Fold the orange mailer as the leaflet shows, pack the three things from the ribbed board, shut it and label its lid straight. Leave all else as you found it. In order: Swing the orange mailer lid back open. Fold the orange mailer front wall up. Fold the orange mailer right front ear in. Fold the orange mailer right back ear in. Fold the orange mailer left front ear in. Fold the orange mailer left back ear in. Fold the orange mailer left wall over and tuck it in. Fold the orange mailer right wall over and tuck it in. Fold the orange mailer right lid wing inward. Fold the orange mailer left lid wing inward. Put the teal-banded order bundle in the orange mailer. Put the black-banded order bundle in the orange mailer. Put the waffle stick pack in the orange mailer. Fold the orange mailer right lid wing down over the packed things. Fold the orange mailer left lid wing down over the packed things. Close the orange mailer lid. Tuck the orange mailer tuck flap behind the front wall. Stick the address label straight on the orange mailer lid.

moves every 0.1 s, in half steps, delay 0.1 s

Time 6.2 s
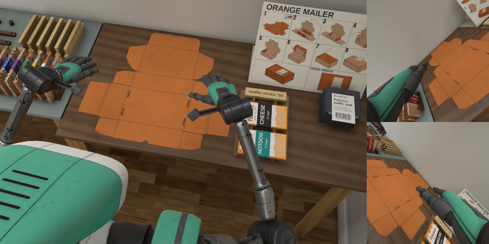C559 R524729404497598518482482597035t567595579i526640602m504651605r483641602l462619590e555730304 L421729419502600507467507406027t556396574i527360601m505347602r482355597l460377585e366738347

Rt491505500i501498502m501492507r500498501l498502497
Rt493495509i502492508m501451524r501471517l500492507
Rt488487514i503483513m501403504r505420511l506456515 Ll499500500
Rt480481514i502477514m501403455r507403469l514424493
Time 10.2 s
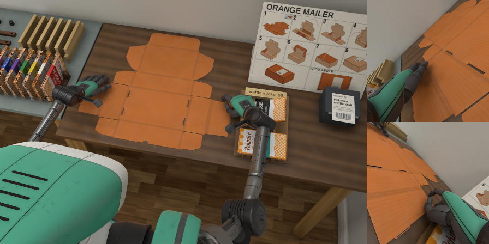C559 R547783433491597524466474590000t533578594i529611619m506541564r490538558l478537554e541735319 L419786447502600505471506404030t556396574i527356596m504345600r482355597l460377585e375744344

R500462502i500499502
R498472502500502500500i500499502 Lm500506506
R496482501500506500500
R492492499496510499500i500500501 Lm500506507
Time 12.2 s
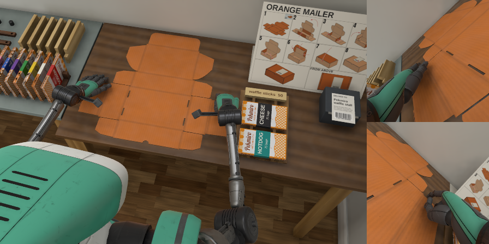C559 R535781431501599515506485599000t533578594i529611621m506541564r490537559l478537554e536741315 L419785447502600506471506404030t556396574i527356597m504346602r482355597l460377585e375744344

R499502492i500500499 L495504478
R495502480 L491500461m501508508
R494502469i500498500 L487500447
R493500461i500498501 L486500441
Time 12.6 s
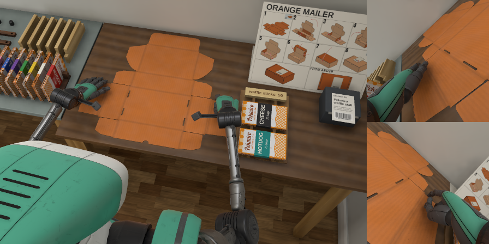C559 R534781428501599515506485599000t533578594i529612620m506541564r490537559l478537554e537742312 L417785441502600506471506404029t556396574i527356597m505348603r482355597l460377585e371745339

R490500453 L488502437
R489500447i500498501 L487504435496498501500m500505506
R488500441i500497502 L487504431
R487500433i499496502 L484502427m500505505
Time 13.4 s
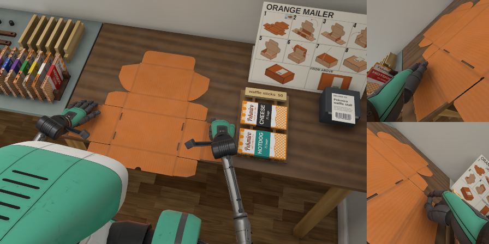C559 R529781400501599515506485599000t533578594i528610622m506541564r490537559l478537554e543746285 L411785413502600505472506404028t556396574i527356597m505349604r482355597l460377585e356748316

R488500439 L491502445
Ri500498500 L495502476
Lm500502502
Ri501498500
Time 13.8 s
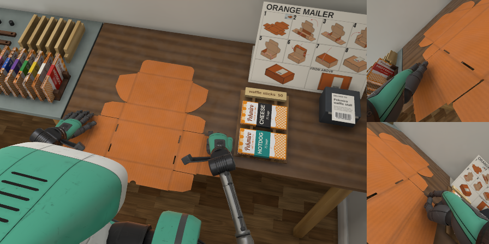C559 R527781392501599515506485599000t533578594i528609622m506541564r490537559l478537554e545745278 L410785406502600505472505404028t556396574i527356597m504348604r482355597l460377585e353747310

Lm500501502
Lm500501501
R501484504 L502486502
R504454512 L509458507m500501501
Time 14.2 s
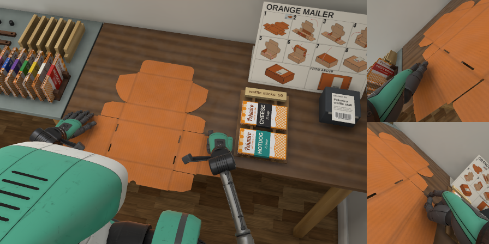C559 R527780392501599514506486599000t533578594i529608622m506541564r490537559l478537554e545745279 L410784405501600504472505404028t556396574i527356597m504348604r482355597l460377585e353747310

R510440517500498500500i500501500 L517448506m500500499
R514456516500494500500 L524462499500502500500m500498498
R518478514502488500500i499502500 L529482492502506500500
R524488513504480501500 L533490490504508499500
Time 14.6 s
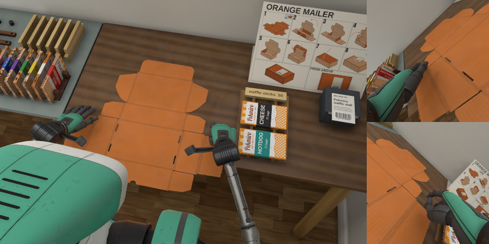C559 R530771396500599515501485599000t533578594i529609622m506541564r490537559l478537554e548742283 L415777405501600505470505405029t556396574i527356597m504347602r482355597l460377585e355747314

R528492513506474501500 L537494487506510497500
R532494514508470501500 L542498484506514497500
R534496516508468503500 L546500484508516497500
R534498516508466503500 L550502483508518497500
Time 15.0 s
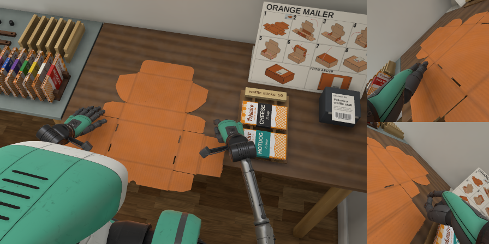C559 R536770399496598519481480596000t533578594i528610622m506541564r490537559l478537554e555736283 L423776402504600509462509408029t556396574i527356597m504347602r482355597l460377585e356748313

R531498518508466503500 L554504483509518495500
R529498520508470503500 L556506481509518495500
R523498521506474503500 L560508480509520495500
R519496520506478503500 L560508480509520495500
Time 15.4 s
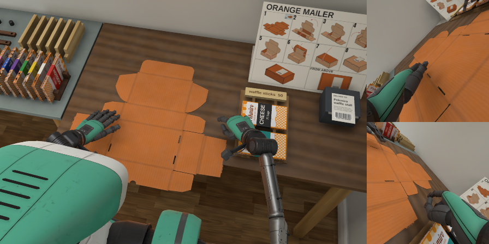C559 R542770403490597523461475588000t533578594i528610622m506541564r490537559l478537554e558732287 L435777399508599515450517415029t556396574i527356597m504347602r482355597l460377585e358749313

R513494523504484503500 L566510477511520492500
R509492525504490501500 L575516472511522491500
R506492528502494500500 L586524467513526488500
R506492529502496500500 L596532463515528488500
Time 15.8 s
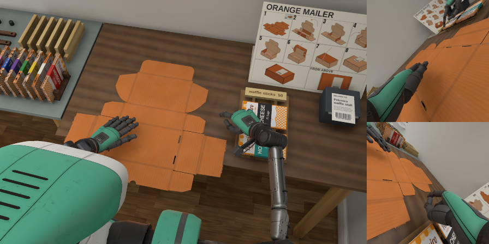C559 R544768408486596525454472584000t533578594i528610622m506541564r490537559l478537554e557732294 L451780393517596521438527426029t556396574i527356597m504347602r482355597l460377585e362752312

R504492530502496502500 L594536464513524488500
R506494529500496502500 L585534469511520489500
R506496529500496500500 L567534475509512491500
R504498528 L548536482505506493500
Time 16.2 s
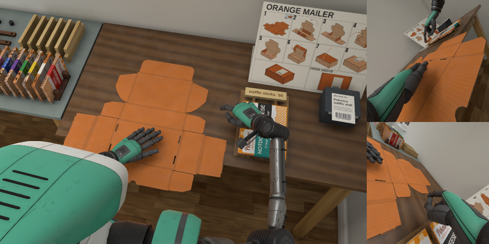C559 R545767415485596525451471582000t533578594i528610622m506541564r490537559l478537554e554732301 L469788387527593525431537438029t556396574i527356597m504347602r482355597l460377585e370755310

R501500524500498500500 L533536488503502494500
R501502524500498500500 L523532493503500496500
R499504526 L516526498507500493500
R498508529 L510520503515500488500
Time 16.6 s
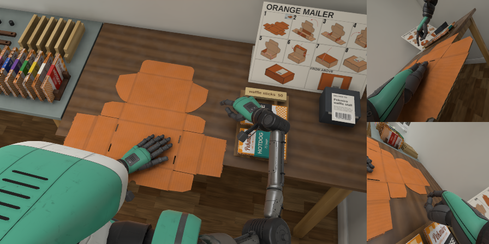C559 R545767420484596525450471581000t533578594i528610622m506541564r490537559l478537554e552732308 L475794385531591528432542440030t556396574i527356596m504346602r482355597l460377585e374756307

R497512527 L505516507521500487500m501500500
R497512525502500500500 L503512510523500491500
R495514525502498500500 L503510510526500495500
R493516525502498500500 L501508510526500497500
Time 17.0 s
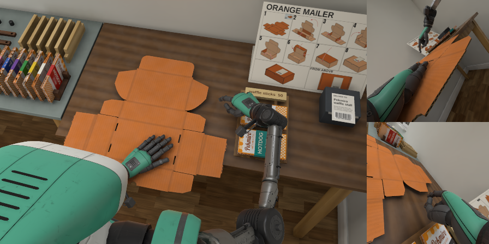C559 R544770425484595525449470581000t533578594i528610622m506541564r490537559l478537554e549731314 L476796388538582542436557448030t556396574i527356596m504346601r482355597l460377585e377757302

R484520530504496501500 L501506510528500496500m501501501
R473528538506496503500 L502506512528500496500m500501501
R459534542507498505500 L502506512526500497500
R447534543509498505500 L502504512524500497500
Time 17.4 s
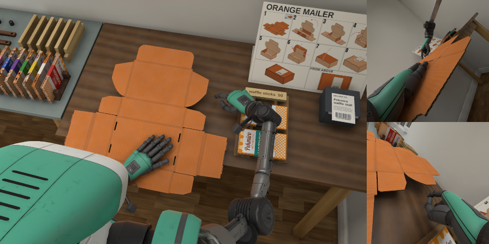C559 R539776433481594528448466579000t533578594i528610622m506541564r490537559l478537554e543731321 L477796391541571557438568460029t556396574i527356596m504346602r482355597l460377585e382758298

R440528538509500505500 L501504508518500500500
R441520530507500505500 L499502504510498501500
R446512521506500503500 L498502502
R450508517506500503500 L500502502502500500500
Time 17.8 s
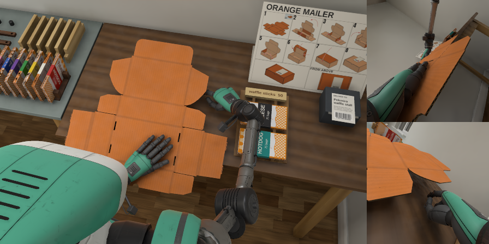C559 R527780440478592533449460576000t533578594i528610622m506541564r490537559l478537554e535733327 L477796392542566563439572465029t556396574i527356596m504346602r482355597l460377585e384758296

R449508513507500505500 Lt500501501
R453508510507500505500
R455508510509500505500
R457508508509500505500
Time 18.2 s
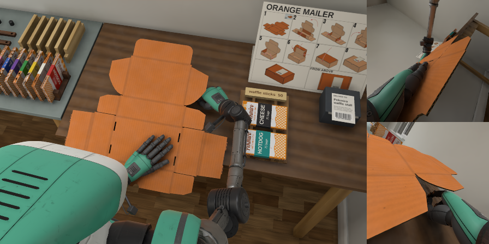C559 R517782443475589538450455574000t533578594i528610622m506541564r490537559l478537554e530735327 L477796392542565563439572466030t555396575i527356596m504346602r482355597l460377585e384758296

R468506504507500505500 Lt499500500
R484502502
hold
Lt501500500
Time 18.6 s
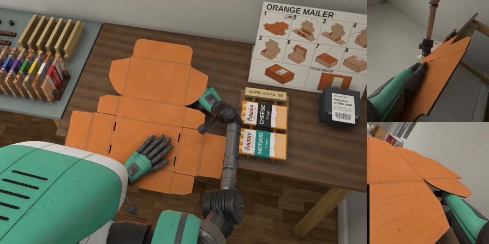C559 R513782443473587540451451573000t533578594i528610622m506541564r490537559l478537554e528737327 L477796392542565563439572466029t554396575i527356596m504346602r482355597l460377585e384758296

hold
L498500500496498503500
L497500496486500502500
R500496500 L497498494478500503500t501500499
R500494500502498500500 L497498494474500503500m500501501
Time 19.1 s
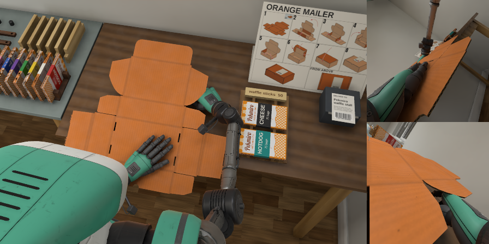C559 R513782443473587540451451573000t533578594i528610622m506541564r490537559l478537554e528737327 L477796391542571557439568461030t555396574i527356596m505346601r483355597l460377585e382758298

R500492498502496502500 L497498492472500506500t501500500l500500499
R502490498502496502500 L497500490473500508500
R502486498502494502500 L495500491471498510500r499502502l500501501
R502482498504490503500 L494502489466498515500i499501501m499503503l500501501
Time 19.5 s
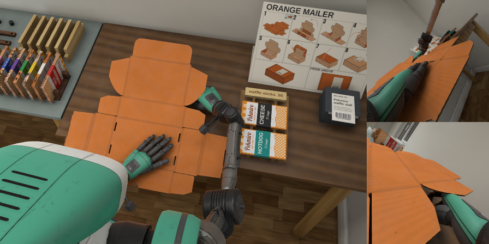C559 R513780443471586541449450570000t533578594i528610622m506541564r490537559l478537554e528736327 L476795388539581544436558450031t556396574i527356596m505345599r483353594l460376583e377757302

R502476498504488503500 L492504489466498517500m499504504r499502503
R499470496505484505500 L493506491468498514500m499504505
R501464492505482505500 L495510495475500511500i499502502m499505507
R500460486505482505500 L496514499m499506508r499505506l501503504
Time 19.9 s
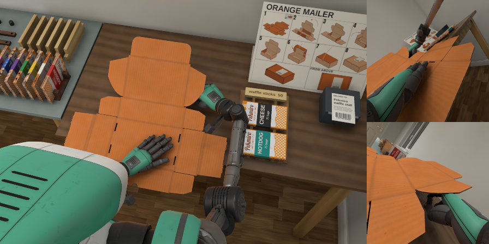C559 R512774442463584541444445562000t533578594i528610622m506541564r490537559l478537554e529734329 L475794385532590530432544441032t556396574i527355595m504343597r482351593l460376583e374756307

R499458478503480504500 L496516501491500507500i500502503r500507508l501503505
R496456470503478504500 L498514500m500508509l500502503
R498456466500476500500 Li500503504r500507508l500502503
R497460460498474498500e528488494 L498512498493498505500
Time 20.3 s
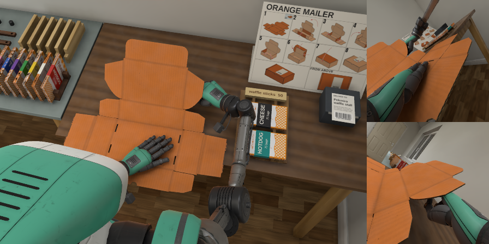C559 R512766436456582536436443552000t533578594i528610622m506541564r490537559l478537554e533733327 L475794385531590529432543441030t556396574i527356596m504345601r482355597l460378587e374756308

R498462456495472493500e529484494 Lm499507507
R498468452492470489500e528486494 Li500503503
R497474450490470485500
R497480450489470481500 Li499503503l500500499
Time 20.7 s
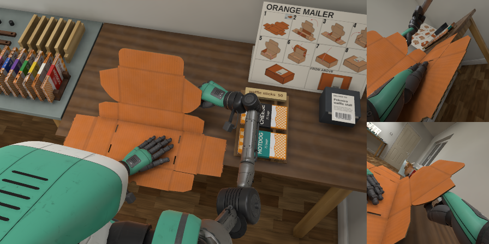C559 R511759425456587523423451540000t533578594i528610622m506541564r490537559l478537554e539731326 L475794385531591528432542440029t556396574i527356596m504346601r482355598l460378587e374756308

R495484448491472479500 Lm500506507
R493490446491476479500
R493498446491482481500 Ll500499498
R491506449494488487500 Li500502503l500499497
